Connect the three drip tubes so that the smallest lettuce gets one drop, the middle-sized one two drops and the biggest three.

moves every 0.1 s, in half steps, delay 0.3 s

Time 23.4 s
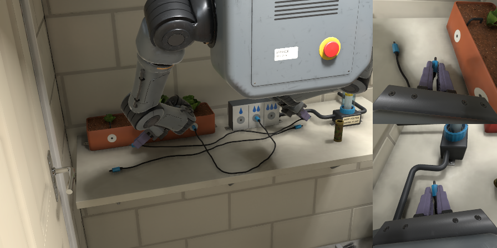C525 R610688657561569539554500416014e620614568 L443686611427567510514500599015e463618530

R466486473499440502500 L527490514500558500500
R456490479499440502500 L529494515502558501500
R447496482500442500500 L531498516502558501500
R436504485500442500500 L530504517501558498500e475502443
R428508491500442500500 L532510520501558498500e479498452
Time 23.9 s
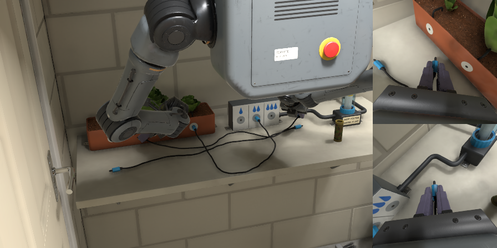C525 R601682650533569565589500455014e644613559 L450682614441567546562501578015e449619515

R430514498499446502500 L530514519500554500500e478492470
R436516504499452502500 L522514523500548500500
R455512518500464500500 L514514531501536498500
R475510528500478500500 L503512532501522498500
R490506520499488502500 L500506521
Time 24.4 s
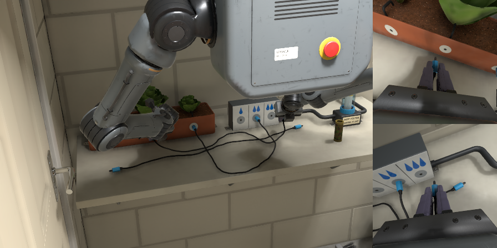C525 R583684647495569572600500507014e652608558 L459684619473566570593501536015e441618502

R496500507 L498504506498502499500
hold
R500500500 L498498501500500500500
R501500502 L499498504
R500502513500496500500 L497502511500504500500
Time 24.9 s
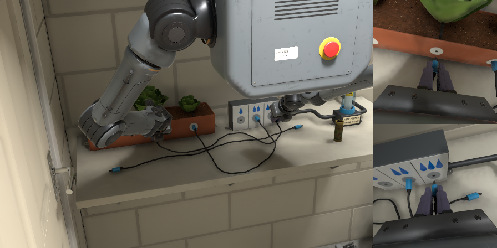C525 R578686651484569571598500522014e650607561 L460686624484567573598500522015e440617505

R498500520500492500500 L496504520502506501500
R496498520500494500500 L494500519502504501500
R498500514 L498500514
R498498512 L496498513
R498496514502500501500 L495494515502500501500
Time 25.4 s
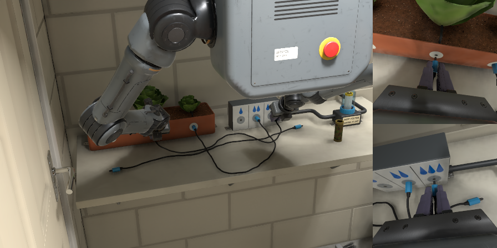C525 R577686654481569570597500525014e649607562 L459686627486566574598500519015e440617506

R497490524506500502500 L493490523504500501500
R493486536 L490486534506500500500
R491482543506500502500 L488484540
R491478552510500503500 L488478548508500500500
R488474555511500503500 L486476552510498501500
